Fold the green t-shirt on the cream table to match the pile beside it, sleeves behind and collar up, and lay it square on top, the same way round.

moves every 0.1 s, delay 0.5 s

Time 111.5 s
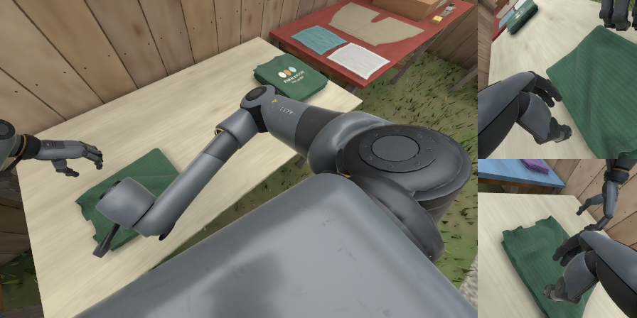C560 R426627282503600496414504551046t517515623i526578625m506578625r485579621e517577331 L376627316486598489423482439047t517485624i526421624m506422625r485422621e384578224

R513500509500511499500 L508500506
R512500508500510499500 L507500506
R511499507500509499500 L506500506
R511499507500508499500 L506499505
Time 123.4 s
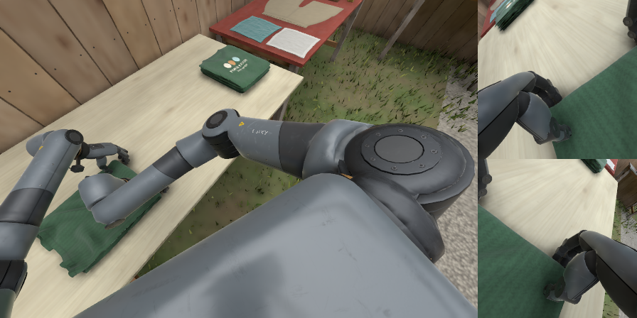C560 R419656304490598485555519582046t517515623i526578625m506578625r485579621e494578313 L378656332489598484445481419047t517485624i526421624m506422625r485422621e393587239

R500502500499501500500 L499504499
Ri500502500m500501500 Lt500500499i500498500
L499504499499499500500
Li500497500
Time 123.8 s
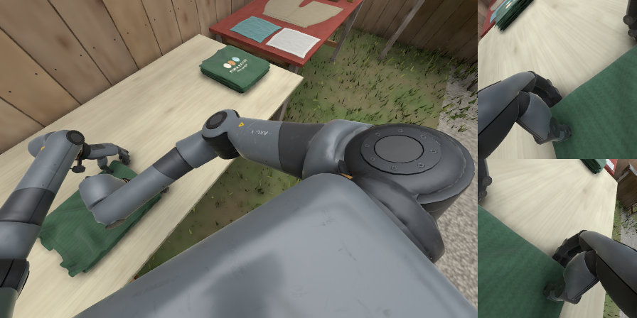C560 R419656304489598485555518582046t517515623i526578625m506578625r485579621e494578313 L377656333489598485445481419046t517485624i526423625m506422625r485422621e393587240

hold
Rt500503500i500498500m500497500r500497500 Lt500497500i500502500m500503500r500503500
Rt500505500i500496500m500495500r500495500 Lt500495500i500504500m500505500r500505500
Rt500505500i500495500m500495500r500495500 Lt500495501i500505500m500505500r500505500
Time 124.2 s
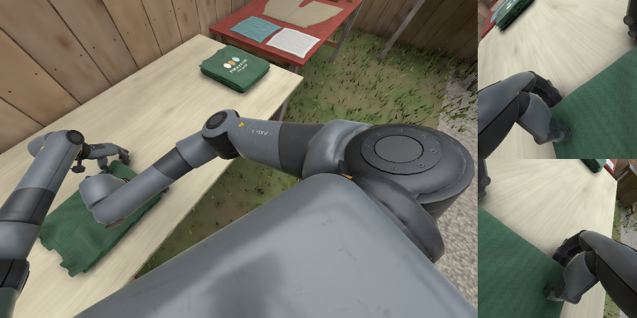C560 R419656304489598485555519581046t517515623i526578625m506578625r485579621e494578313 L378656333490598485445482419047t517485623i526423625m506421625r485422621e393587240

Rt500504500i500495500m500495500r500495500 Lm500505500r500505500
Rt500504500i500495500m500495500r500495500 Lt500496500i500504500m500505500r500505500
Rt500504500i500496500m500495500r500495500 Lt500495500i500504500m500505500r500505500
Rt500504500i500496500m500495500r500495500 Lt500495500i500504500m500505500r500506500
R500502500t500504500i500496500m500495500r500495500 L499503499t500495500i500504500m500505500r500506500
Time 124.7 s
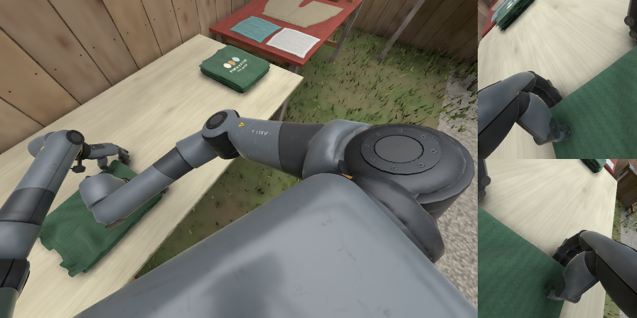C560 R419656304489598485555519581040t517519623i526575625m506574625r485574621e494578313 L378656333490598485445482418040t517482623i526425624m506425625r485426621e393587240

Rt500505500i500496500m500495500r500495500 Lt500495500i500504500m500505500r500506500
R500502500t500505500i500496500m500495500r500495500 L499503499t500494500i500504500m500505500r501506500
R500503500t500506500i500496500m500495500r500494500 Lt500494500i500504500m500505500r501506500
Rt500507500i500496500m500495500r500494500 L500504499t500493499i500504500m500505500r501506500
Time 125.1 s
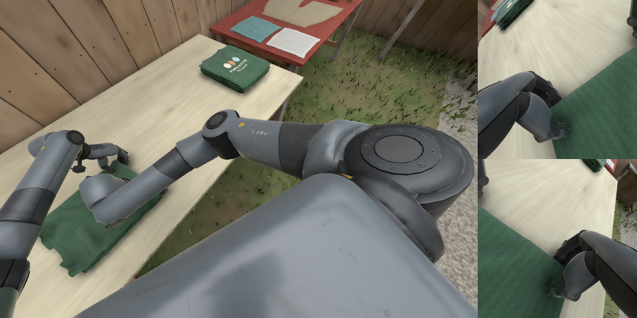C560 R419656304489598484555519581030t517522624i526570625m506568625r486568621e494578313 L378657332490598484445481418031t517479624i526430624m506432625r486433621e394587240

Rt500508499i500496500m500494499r501494500 Lt500492499i500504500m500505500r501506500
R500503501t500503499i500496500m500494500r501494500 Lt500497499i500504500m500506499r501506500
Ri500495500m500494500r501494500 Li500504500m500506499r501506500
Ri500495500m500494500r501494500 Li500504500m500506499r501506499
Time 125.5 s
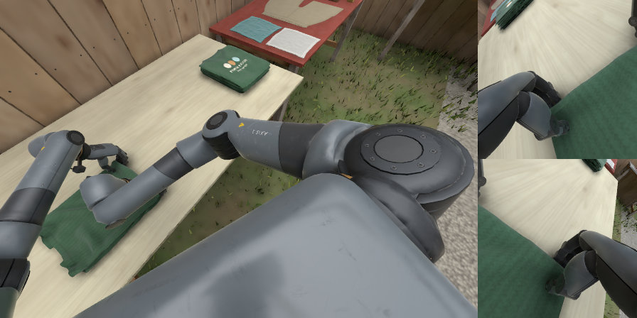C560 R419656304489598485555519581022t517524624i525565624m506562625r486561621e494578313 L377657332490598484445481418022t517475624i525435624m506438625r486441621e393587240

Ri500495500m500494499r501494499 L499503500i500504500m500506500r500506499
R500503500i499495500m500494500r500494499 Li500505500m500506500
Ri499494500m500494500 L499504499i500505500m500506499r500502500
R500503500i499494499m500495499r500498500 Li499505500m500508499
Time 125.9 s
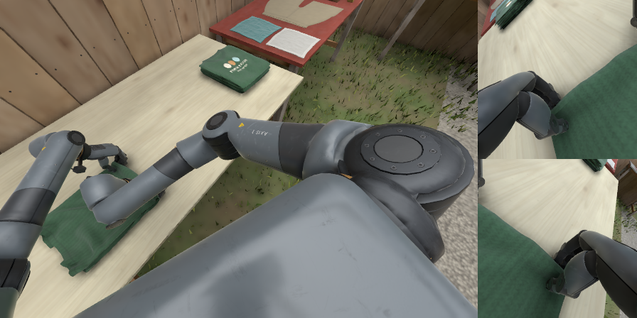C560 R419656304489598484555519581018t516525624i525561625m506557625r487555621e494578313 L378657332489598484445481419018t516475624i525439625m506442625r487447622e393588240

Ri499493499 Li499506500
Rt501506499i500496499 Li499506500m500503499
Rt502519496i499492497m500494497 Li499507498m500501498
Rt503532490i499486493m500490495 Lt501487498m500506497
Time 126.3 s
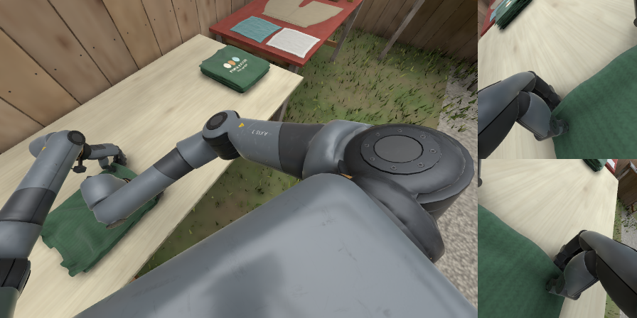C560 R419657304489598484555519581013t516523624i524555625m506551626r487548621e494578313 L378657333489598484445481419015t516477624i524443625m506447626r487452621e393588240

R500504500t505539485i499482490m500488493 Lt502474494i499511495m500510496
R500503500t505537485i499483491 Lt504462487i499516492m500513494
Lt505461484i499517491m500513493
R500504501i499482492 Lt505462485i499518491
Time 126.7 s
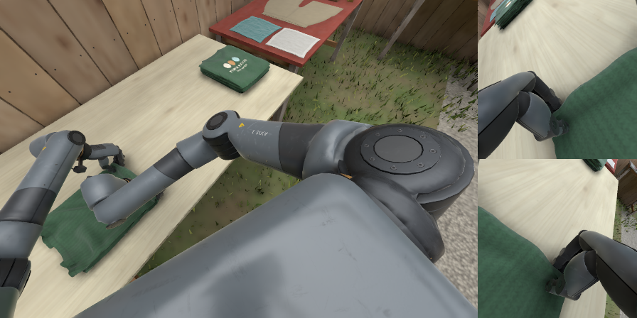C560 R419657304489598484555519581010t516524624i524551625m506550625r487548621e494578313 L378657332489598484445481419012t516477624i524448625m506448626r487452621e393588240

Rt505536486
R500503501
Ri498481491 Li498521490
Rt505537485i498480490
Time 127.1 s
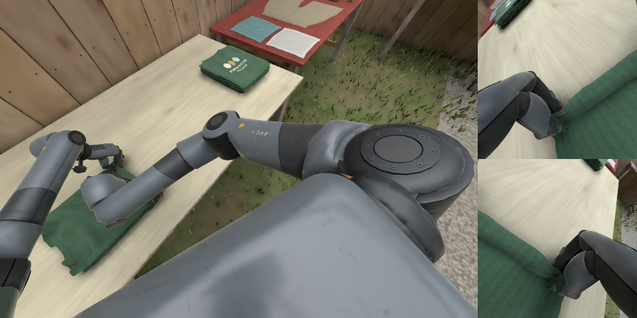C560 R419657304489598484555519581005t516528623i524550624m506549625r487548621e494579313 L378657332489598484445481419003t516471623i524451624m506450626r487452621e393588240

hold
Lt505463485
hold
hold
hold
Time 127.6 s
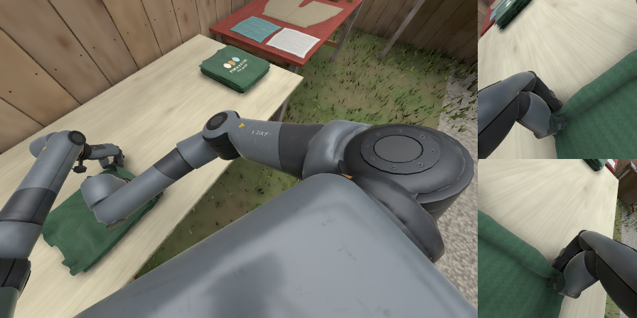C560 R419657304489598484555519581004t516529624i524550625m506550625r487548621e494579313 L378657332489598484445481419003t515470624i524451625m506450626r487452621e393588240

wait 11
R500500500 L498502499
R500497500e497493502 L498499499
R499495500e496489503 L497496499
R499493499e496489503 L497493498
R500491498501499499500 L498490498501500500500
R500488499 L499488498
R500487498 L499487499
R500485499 L499485499500501499500
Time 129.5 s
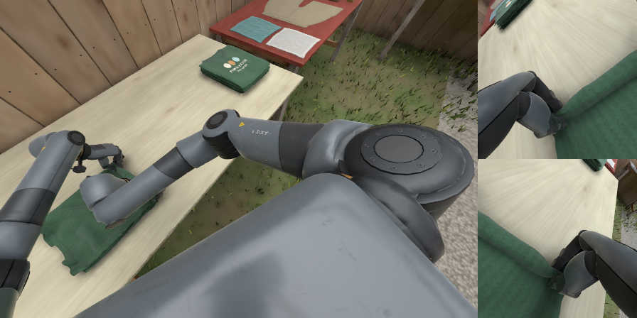C560 R419656304489598484555519581004t516529624i524550625m506550625r487548621e493576313 L378656332489598484445481419003t515470624i524451624m506450626r487452621e393587239

R499483499 L499482498
R499481498501500499500 L499480498501500500500
R500479498 L499480498501500500500
R500478498501500499500 L499478498501500499500
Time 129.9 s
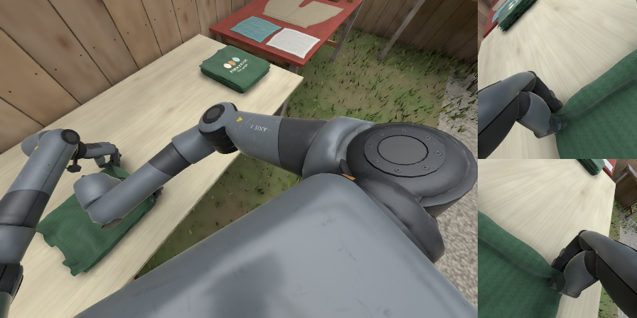C560 R419651303490598485555518582004t516529624i524550625m506550625r487548621e493573315 L377651331489598485445481418003t515470624i524451624m506450626r487452621e392586237

R499478499501500499500 L499476499501500499500
R499477498501500499500e496487503 L499477498501500499500
R499476498501500499500e494480504 L499477498502500498500
R499476498502500499500e493476503 L498476498
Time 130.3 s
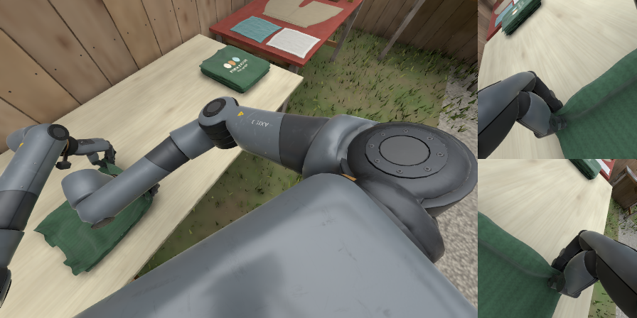C560 R419644302491599486555517582004t516529624i524550625m506550625r487548621e493571316 L376644330490598486445482419003t515470624i524451624m506450626r487452621e390584234

R499477498502500498500e493476501 L499477499501500499500
R500479499e493476501 L499478499502500499500
R500480499501500499500e495476501 L500479499
R500481499e496475501 L500481499501500499500
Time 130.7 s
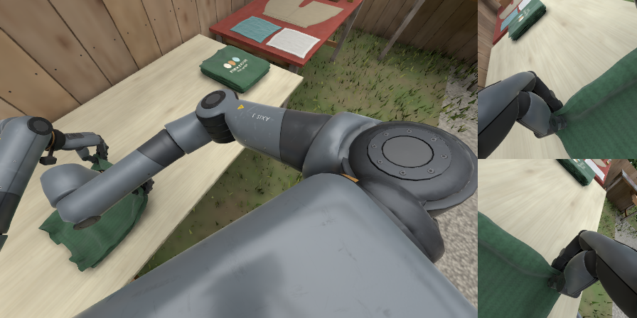C560 R418633302492599487555515582004t516529624i524550625m506550625r487548621e491564318 L376634330491599488444485418003t515470624i524451624m506450626r487452621e387581232

R500483499501500499500e494475498 L499483499501500499500
R500485499e496477498 L499485499501500499500
R499487499501500499500e495481496 L500487500
R500489499e497485498 L500489500501500499500
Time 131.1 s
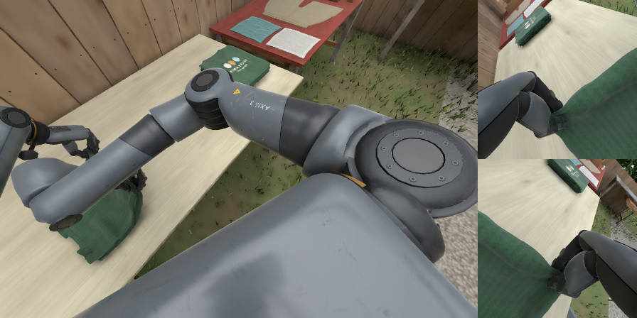C560 R418624302494599490555512582004t516529624i524550625m506550625r487548621e489554318 L376624329493599490444488418003t515470624i524451624m506450626r487452621e385579231

R500490500e498487498 L500489500e499498500
R501492500501500499500e499489498 L500492499e498497499
R501493500e498489497 L500493500
R500494499e500488498 L500494500
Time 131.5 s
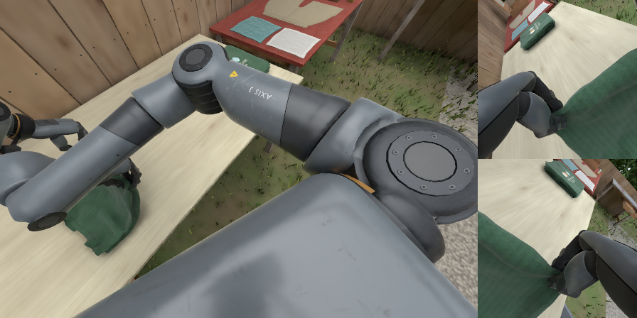C560 R418616301495600492556510582004t516530624i524550625m506550625r487548621e487544318 L375616329494599492444490418003t515470624i524451624m506449626r487452621e384577230

hold
hold
hold
hold
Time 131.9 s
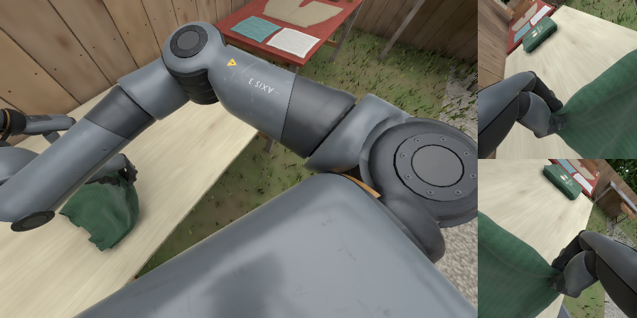C560 R418612301496600493556508583004t516530624i524550625m506550625r487548621e486538316 L375613329495600492444491418003t515470624i524451624m506449626r487452621e383575230

hold
L501499500
hold
R501499500
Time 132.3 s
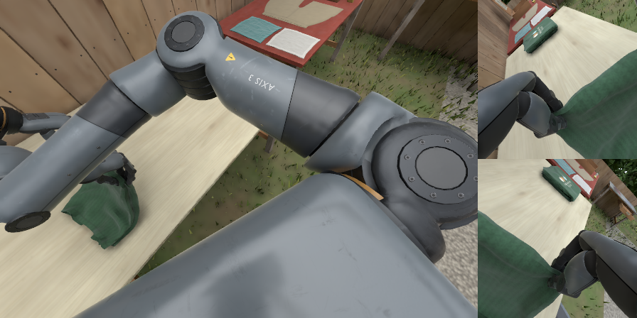C560 R417612301496600493556508583004t516530624i524550625m506550625r487548621e486537316 L375612329495600492444491418003t515470624i524451624m506449626r487452621e384575230

hold
hold
L500500500
hold
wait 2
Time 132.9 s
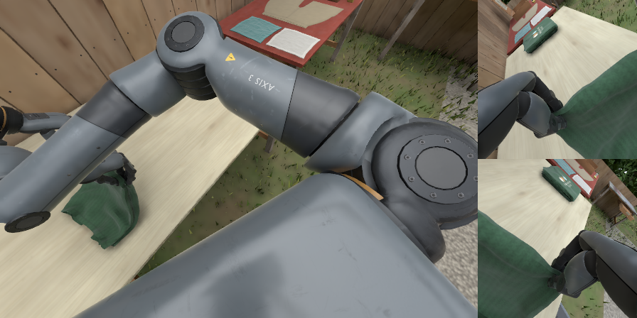C560 R418611301496600493556508583004t516530624i524550625m506550625r487548621e486537316 L375612329495600492444491418003t515470624i524451624m506449626r487452621e383575230

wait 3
R500498500 L500498500
R500494500e500494500 L500494500e500495500
R500488500e500488500 L500488500e500489500
R501483500e500483500 L501482500501500500500e500483500
R501478499e501479501 L501478500e500479500
R501474499e501476501 L501474500e500477500
R501473500e501476501 L500473500e499476501
R500476500e501478501 L500476500e499477501
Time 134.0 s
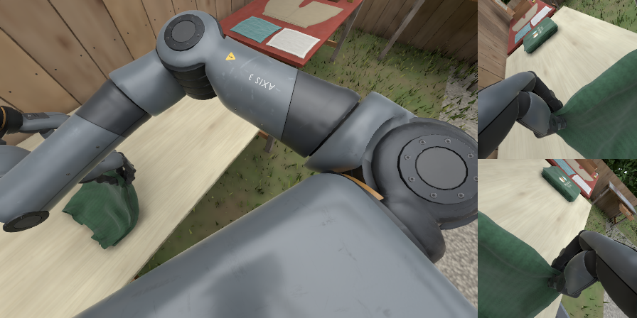C560 R417611301496600493556508583004t516530624i524550625m506550625r487548621e486536316 L375611329495600492444491418003t515470624i524451624m506449626r487452621e384574230

R500479500e500479500 L500479500e500479501
R500480500e500479500 L500480500e500479501
R501479500e500479500 L500479500e500479500
R501479499e500479500 L501478500e500479500
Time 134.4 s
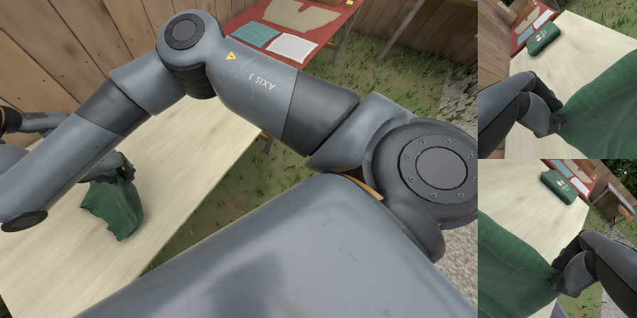C560 R418610301496600493556508583004t516530624i524550625m506550625r487548621e486535316 L375610329495600493444492418003t515470624i524451624m506449626r487452621e383574230

R501479499e500479500 L501478500e500479500
R500479500e500479500 L500479499e500479500
R500479500e500479500 L500479499e500479500
R501478500e500478500 L500478500e500478501
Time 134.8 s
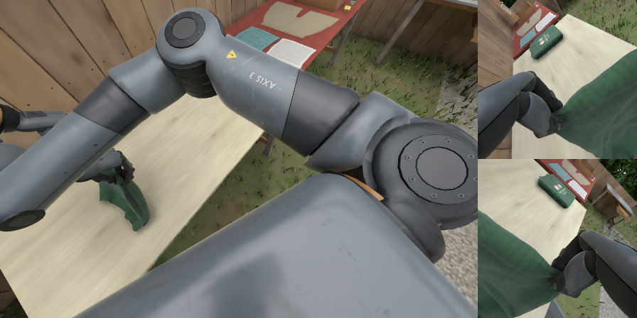C560 R417610301496600493556508583004t516530624i524550625m506550625r487548621e486535316 L375610329495600493444492418003t515470624i524451624m506449626r487452621e383574230

R501477500e501478501 L500477500e500478501
R500478500e500478500 L501478500e500478501
R501479499e500478500 L501479500e500478501
R501478499e500478500 L500478500e500478501
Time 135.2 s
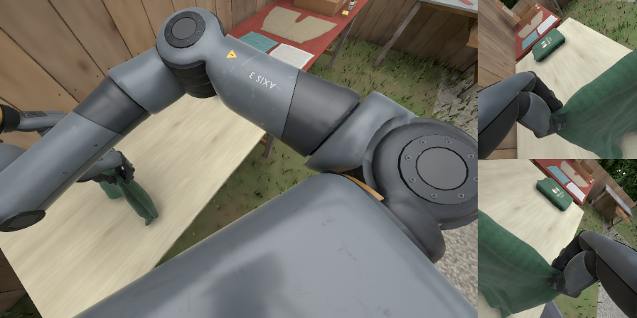C560 R417610301496600493556508583004t516530624i524550625m506550625r487548621e486535316 L375610329495600493444492418003t515470624i524451624m506449626r487452621e383574229

R500479500e500479500 L500479500e500478501
R500483500e500480500 L500483500e500479500
R501489500e500485500 L500489500e500485500
R500494500 L500494500e500493500
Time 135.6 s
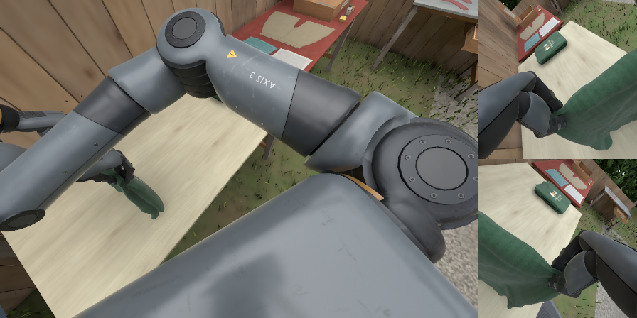C560 R417610301496600493556508583004t516530624i524550625m506550625r487548621e486535316 L375610329495600493444492418003t515470624i524451624m506449626r487452621e383574230

hold
hold
hold
hold
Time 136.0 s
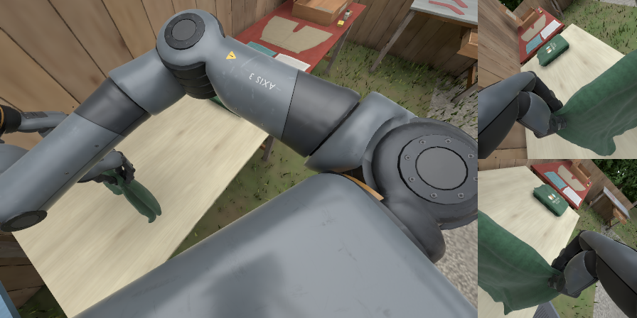C560 R418611301496600493556508583004t516530624i524550625m506550625r487548621e486536316 L375611329495600493444492418003t515470624i524451624m506449626r487452621e383575229

hold
hold
hold
hold
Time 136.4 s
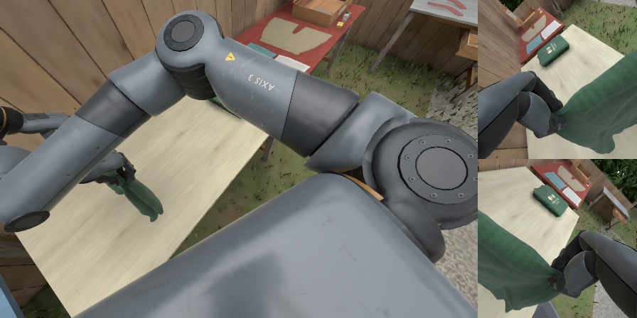C560 R417611301496600493556508583004t516530624i524550625m506550625r487548621e486537316 L375612329495600493444492418003t515470624i524451624m506449626r487452621e384575229

hold
hold
hold
hold
hold
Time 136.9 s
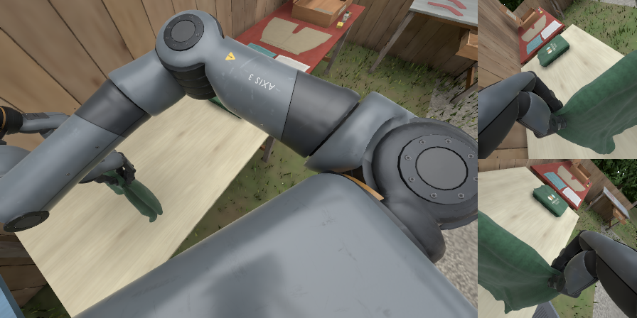C560 R417611301496600493556508583004t516530624i524550625m506550625r487548621e486537316 L375611329495600493444492418003t515470624i524451624m506449626r487452621e383575229

hold
R502500502500498501500 L501499500500499500500
R504500504500497501500 L502498501500498500500
R505499505501497500500 L502498501500497499500
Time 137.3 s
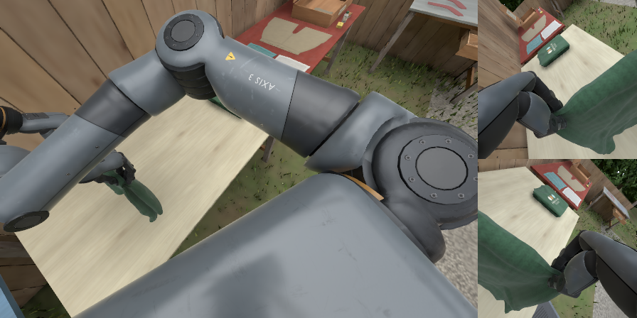C560 R417611301496600493556508583004t516530624i524550625m506550625r487548621e486537316 L375611329495600493444492418003t515470624i524451624m506449626r487452621e383575229

R505499505501498500500 L503498502500497499500
R504499505500497500500 L503499502501497500500
R505499506500497499500 L502499502501497500500
R506498508501497499500 L502498502501497500500
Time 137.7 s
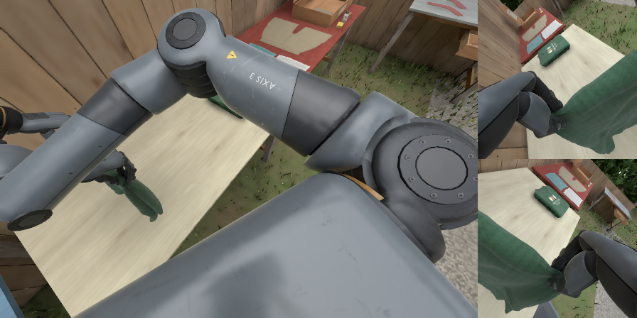C560 R418611302495600493553508584004t516530624i524550625m506550625r487548621e487536317 L376611329496600493446492416003t515470624i524451624m506449626r487452621e384575229

R506498508501496500500 L503498502501496499500
R507499509501495500500 L503498502501495499500
R509499510501495499500 L504498503501495500500
R510498512501494499500 L505498503501495500500
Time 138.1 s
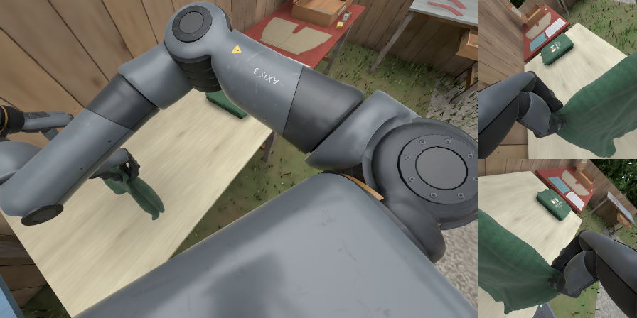C560 R420611305497600494550507586004t516530624i524550625m506550625r487548621e489535319 L377611330497600494450493414003t515470624i524451624m506449626r487452621e384576229

R510498513501494500500 L506499503501494499500
R511498514501493500500 L506498503501493499500
R512498515501492499500 L506498504502493500500
R513498517502492499500 L508498504502492500500
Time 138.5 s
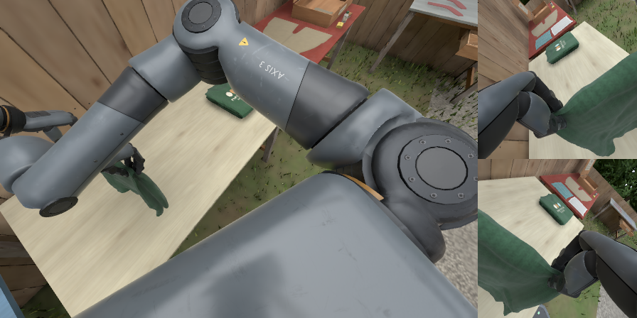C560 R423610309498600495543505590004t516530624i524550625m506550625r487548621e492534323 L378610331498600495456495410003t515470624i524451624m506449626r487452621e384576228

R514498518502492500500 L509498503501491499500
R514497518502491500500e519489511 L510497504502491499500
R515498520502491499500e521489511 L511497504502491500500
R516497521502491499500e522492511 L512498504502490500500
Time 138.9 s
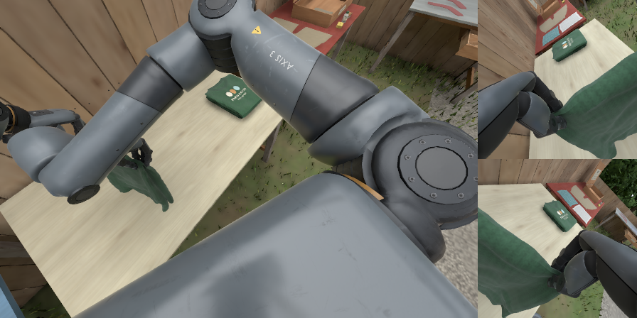C560 R428610315499600496534504594004t516530624i524550625m506550625r487548621e498531328 L380610333499600497465497407003t515470624i524451624m506449626r487452621e384578227

R516498521502490500500e524493511 L513498504502490500500
R517498522502489500500e526491510 L514498504502490500500
R518498522501490500500 L516498504502490500500
R519497522501490500500 L518498504502490500500
